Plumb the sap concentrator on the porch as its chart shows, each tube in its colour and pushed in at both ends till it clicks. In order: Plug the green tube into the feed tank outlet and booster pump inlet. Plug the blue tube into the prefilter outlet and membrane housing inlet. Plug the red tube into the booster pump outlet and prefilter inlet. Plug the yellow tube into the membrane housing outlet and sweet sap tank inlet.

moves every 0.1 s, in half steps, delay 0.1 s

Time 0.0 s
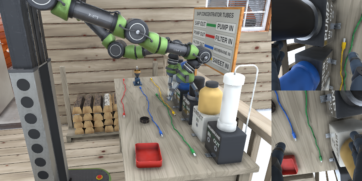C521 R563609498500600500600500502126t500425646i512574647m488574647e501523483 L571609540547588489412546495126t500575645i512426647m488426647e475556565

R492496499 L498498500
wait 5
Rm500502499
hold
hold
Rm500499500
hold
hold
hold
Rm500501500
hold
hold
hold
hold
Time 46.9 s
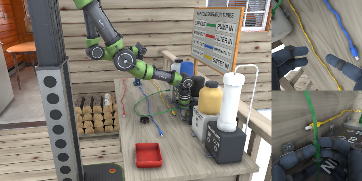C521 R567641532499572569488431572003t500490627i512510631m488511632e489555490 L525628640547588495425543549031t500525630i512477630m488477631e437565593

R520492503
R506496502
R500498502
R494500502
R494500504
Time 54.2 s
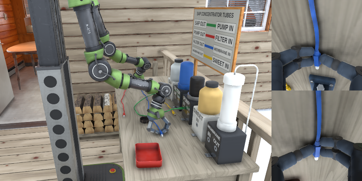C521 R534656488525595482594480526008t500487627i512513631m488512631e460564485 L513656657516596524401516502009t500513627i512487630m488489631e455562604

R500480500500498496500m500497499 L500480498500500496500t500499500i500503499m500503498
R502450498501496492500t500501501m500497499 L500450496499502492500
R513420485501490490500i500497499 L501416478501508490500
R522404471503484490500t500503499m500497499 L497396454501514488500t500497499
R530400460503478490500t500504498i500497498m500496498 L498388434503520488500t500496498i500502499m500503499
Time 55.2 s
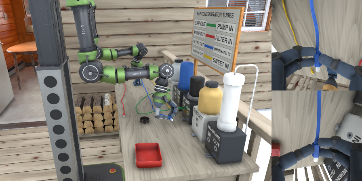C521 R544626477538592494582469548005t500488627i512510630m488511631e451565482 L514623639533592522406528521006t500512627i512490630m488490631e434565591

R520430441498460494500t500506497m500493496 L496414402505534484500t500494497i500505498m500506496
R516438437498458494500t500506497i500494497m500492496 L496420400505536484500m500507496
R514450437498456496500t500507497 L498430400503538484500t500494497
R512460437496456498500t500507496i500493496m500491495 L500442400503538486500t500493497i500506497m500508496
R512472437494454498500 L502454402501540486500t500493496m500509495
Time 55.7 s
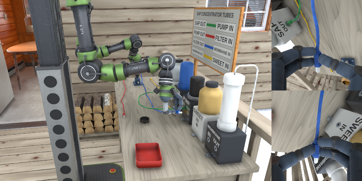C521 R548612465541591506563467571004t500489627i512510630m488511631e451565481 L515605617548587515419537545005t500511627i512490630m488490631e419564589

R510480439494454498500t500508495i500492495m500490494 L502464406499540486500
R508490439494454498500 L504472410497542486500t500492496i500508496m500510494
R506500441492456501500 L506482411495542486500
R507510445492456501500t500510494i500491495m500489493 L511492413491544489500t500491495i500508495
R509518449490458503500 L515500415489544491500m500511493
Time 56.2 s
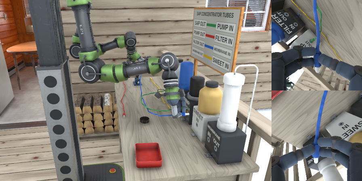C521 R551610452537592516535471589004t500489627i512510630m488511631e453565480 L517599596558581498440544567004t500511627i512490631m488490631e411562593

R513526453490458503500 L523510420490544493500
R515532459490460505500t500511493i500490494m500488492 L527518424488544495500t500490494i500509495m500512493
R518538465490464505500 L534530430486544497500
R518544473490466505500 L538538433484544501500t500489493i500510494m500513492
R521548481488468505500t500512492i500489493m500487491 L546550437484542503500
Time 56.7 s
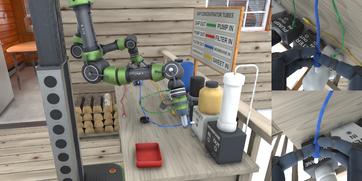C521 R554616442528594520507477597004t500489627i512510630m488511631e458565478 L523602579556578472467553578004t500511627i512490631m488490631e412562595

R523554489488470507500 L552558439482542505500
R526558500487472509500 L560572442482540507500t500488492i500511493m500514491
R529560508487476509500t500513491i500488493m500485491 L567582446483540509500
R529558518487480511500 L573590449485536511500t500487491i500512492m500515490
R530556526489484511500t500514490i500487492m500485490 L573592453487532511500
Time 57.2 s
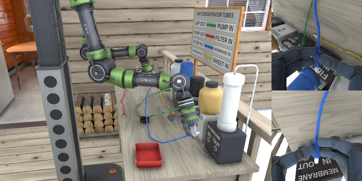C521 R560629441518597517487486598004t500489627i512510630m488511631e465563476 L536617565540575447489562578004t500511627i512490631m488490631e427565592

R528552532489488511500 L574596459487528511500
R524548535489492509500 L570596464489526511500t500486490i500513491m500516489
R520538533490494507500t500515489i500486491m500484489 L560584470491520509500
R516528527492496504500 L545566477494514506500
R507516518 L525540488498508504500t500485489i500514490m500517488
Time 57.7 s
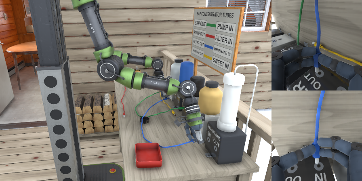C521 R566640447510599510480493598004t500489627i512510630m488510631e474561476 L551638556522571433499568573004t500511627i512490631m488490631e454563589

R501506510498500502500t500516488i500485490m500483488
hold
Rt500517488i500484490m500482488 Lt500483488i500515490m500518487
hold
Rt500518487i500483489m500481487 L498500500
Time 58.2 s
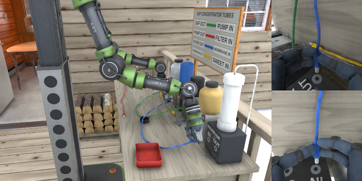C521 R566642449509599508479494598004t500489627i512510630m488510631e476560476 L553641555519571433500569573004t500511627i512490631m488490631e461561588

Lt500482487i500516489m500519486
R508500501498500502500 L510502499500498498500
R526504502498502506500t500519486i500482488m500480486 L528506498502496496500t500482486i500517488m500520485
R534504502499502508500 L538508498502496496500
R532502502498502506500t500520485m500479485 L536504498
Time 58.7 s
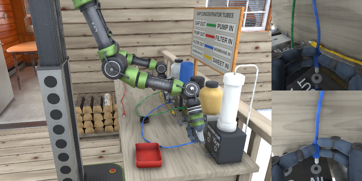C521 R569642449507599508480494598004t500489627i512510630m488510631e479560476 L556642555521572433500568573004t500511627i512490631m488490631e463561588

R522500503 L524502500t500481485i500518487m500521484
R514498503t500520484i500481487m500479484 L514498503
R510496503 L510496503
R510494501 L510494505t500480484i500519486m500522483
R514494503 L514494507
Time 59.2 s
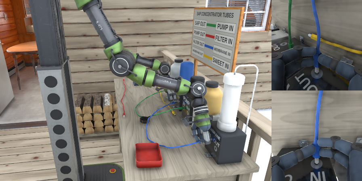C521 R574643450505600507481494598004t500489627i512510630m488510631e487556476 L562643555522572434500568573004t500511627i512490631m488490631e469559588

R518492503 L517492511
R518490503 L517490511
R516488503 L515490509500498498500
hold
hold
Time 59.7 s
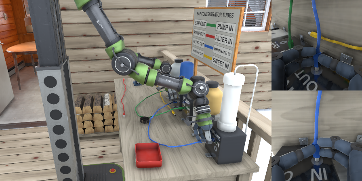C521 R575642449504600507481494598004t500489627i512510630m488510631e490555475 L563642555521572434499568573004t500511627i512490630m488490632e472557588

hold
L506496500
L500502494
L496504494
L494502494
L498500498
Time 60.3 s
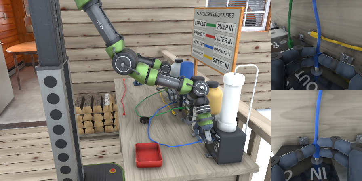C521 R576642450504600507481494598004t500489627i512510630m488510631e491554475 L563642555522572434499568573004t500511626i512490630m488490631e471558588

L504498502
L510494505
L517490509
L519490509
Rm500478483
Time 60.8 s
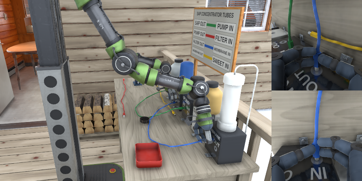C521 R576642450504600507481494598004t500489627i512510630m488510631e491554475 L563642555522572434499568573004t500511626i512490630m488490631e472558588

Lt500480483m500521485
hold
hold
L508498499
L502502494
L498504492
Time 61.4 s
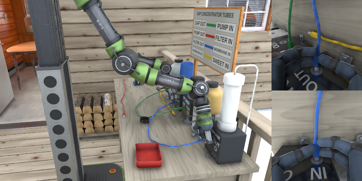C521 R576642450504600507481494598004t500489627i512510630m488510631e491554475 L563642555521572434499568573004t500511626i512490630m488490631e472557588

L496504492
L500500496
L506498500
L512494503
L518492507
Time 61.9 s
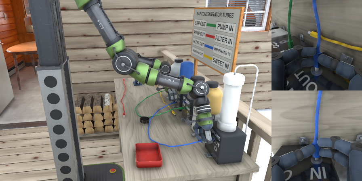C521 R576642450504600507481494598004t500489627i512510630m488510631e491554475 L563643555522572434499568573004t500511626i512490630m488490631e471558588

hold
L518492507
hold
L518492505
hold
L516492503
L506498498
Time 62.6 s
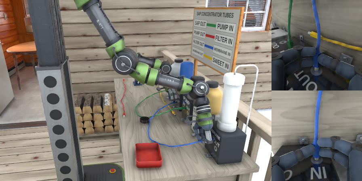C521 R576642450504600507481494598004t500489627i512510630m488510631e491554475 L563643555521572434499568573004t500511626i512490630m488490631e472557587

L492502493
L481504491
L471504490
L461504490
L464498494
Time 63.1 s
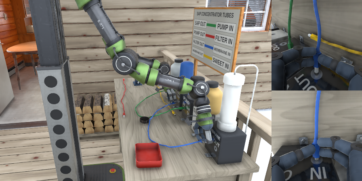C521 R576642450503600507481494598004t500489627i512510630m488510631e491554475 L560643554522572434499568573004t500511626i512490630m488490631e469559587

L476498498
hold
Rt500520485m500478482
L498500502
hold
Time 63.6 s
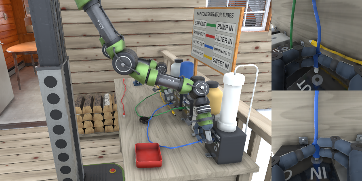C521 R576642450504600507481494598004t500489627i512510630m488510631e491554475 L557643553522572434499568573004t500511626i512490630m488490631e464560588

L498498502
L506496506500500504500
L517496509500498506500
L523496509
L520498507
L514498505
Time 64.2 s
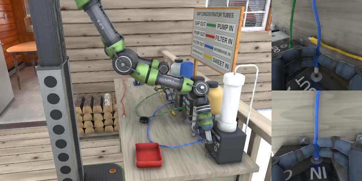C521 R576642450504600507481494598004t500489627i512510630m488510631e491554475 L559643554521572434497568573004t500511626i512490630m488490631e467559588

L512498503
L512498503
L514498505
L517494509
L519490513
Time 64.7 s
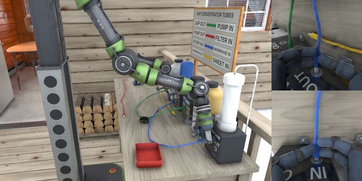C521 R576642450504600507481494598004t500489627i512510630m488510631e491554475 L562642555521572434497568573004t500511626i512490630m488490631e471558587

hold
hold
hold
Rm500477480 L506498502
L498502496
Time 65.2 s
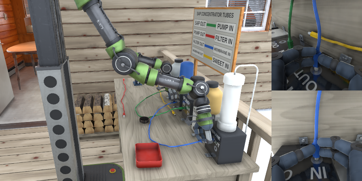C521 R576642450504600507481494598004t500489627i512510630m488510631e491554475 L563642555520573434497568574004t500511626i512490630m488490632e473557587

L494502494
L492502497
L496500498
L502498502
L510494505
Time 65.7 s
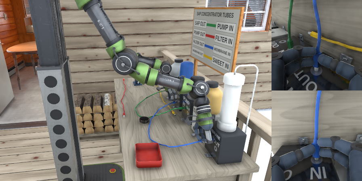C521 R576642450504600507481494598004t500489627i512510630m488510631e491554475 L563642555521572434497568573004t500511626i512490630m488490632e472557587

L517492509
L519492509
hold
hold
hold
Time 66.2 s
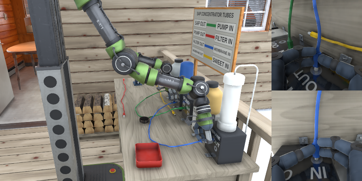C521 R576642450504600507481494598004t500489627i512510630m488510631e491554475 L563642555520573434497568574004t500511626i512490630m488490632e473557587

L508498499
L500504494
L496506492
L494506492
L498504496
L504500498
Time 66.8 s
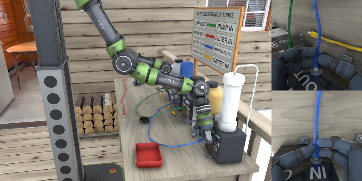C521 R576642450504600507481494598004t500489627i512510630m488510631e491554475 L563643555522572434497568574004t500511626i512490630m488490631e472557587

L512498501
L518494505
L518494507
hold
L518494505
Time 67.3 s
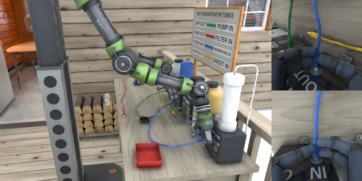C521 R576642450504600507481494598004t500489627i512510630m488510631e491554475 L563642555520573434497568574004t500510626i512490630m488489632e473557587

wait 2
R516492503 L524492506
R526490504 L533490508
R536486506 L541488511
R544486505 L551486511
R549486507t500521482m500479485 L557486512
R553486507 L563486512
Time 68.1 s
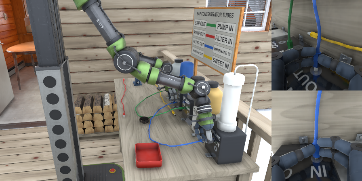C521 R576642450503600507481494598004t500489627i512510630m488510632e494552475 L563642555519573434497567574004t500510626i512490630m488489632e476556587

R551486507 L563484512
R548486505 L561484512
R530490504 L545488509
R508498501 L528490506
R498502502 L520494503
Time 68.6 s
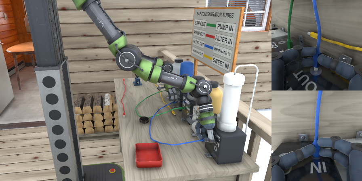C521 R578641450503600507481494598004t500489627i512510630m488510632e497551475 L563643555518573434496567574004t500510626i512490631m488489632e477555587

R494504502 L514498501
R494506502
L516498503
hold
hold
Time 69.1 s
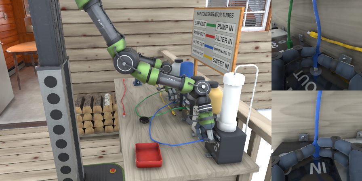C521 R578642450505600507481494598004t500489627i512510630m488510632e493553475 L563643555520573434497567574004t500510625i512490631m488489632e473557587

R502502504 L522494505
R508500503 L527490508
R510498503 L537488510
R512498503 L545486511
R514496503 L553482513
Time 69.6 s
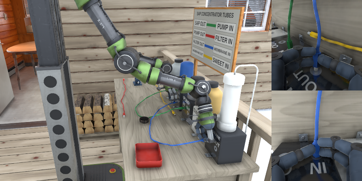C521 R578642450504600507481494598004t500489627i512510630m488510632e493553475 L563643555519573434497567574004t500510625i512490631m488489632e474556587

R514496503 L557480512
L559478512
L559476512
hold
L555478511
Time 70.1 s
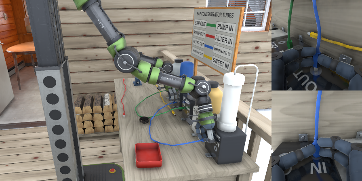C521 R578642450504600507481494598004t500489627i512510630m488510632e494552475 L563642555518573434496567574004t500510626i512490631m488489632e476555587

R508498503 L541484507
R504500502 L524492504
R498502502 L518496503
R496504502 L516498503
R496504502 L516498503
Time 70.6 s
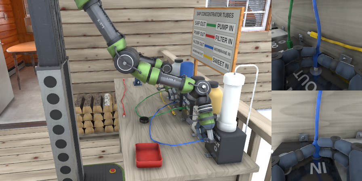C521 R578642450504600507481494598004t500489627i512510630m488510632e493553475 L563643555520573434497567574004t500510625i512490631m488489632e474556587

R496504502
hold
hold
R502502504 L522494505
R506500504 L526492506
R510498503 L537488510
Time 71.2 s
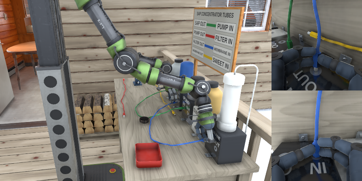C521 R578642450505600507481494598004t500489627i512510630m488510632e493553475 L563643555520573434497567574004t500510625i512490631m488489632e473557587

R512498503 L545486511
R514498503 L551488513
R514496503 L557490512
L557490512
L557490512
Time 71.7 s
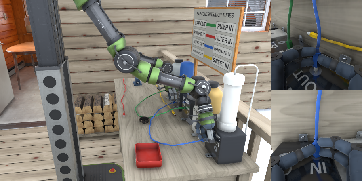C521 R578642450504600507481494598004t500489627i512510630m488510632e494552475 L563643555518573434497567574004t500510625i512489631m488489632e476555587

L557486514
R508504503500500502500 L508506503500500502500 B500500500
hold
R508504503500500500500
hold
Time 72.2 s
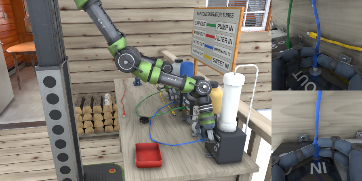C521 R578642450503600507481494598004t500489627i512510630m488510632e495552475 L563643556518573434497567574004t500509625i512489631m488488631e476556587

hold
R504502504 L504506504
R500502504 L498506502
R498502504 L496506502
hold
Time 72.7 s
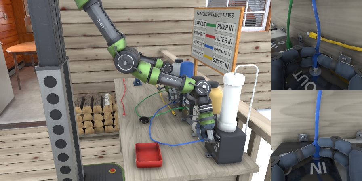C521 R578642450504600507481494598004t500489627i512510630m488510632e494553475 L563643556518573435497567574004t500509625i512489631m488488631e475556587

hold
hold
R496502502
R494502502
hold
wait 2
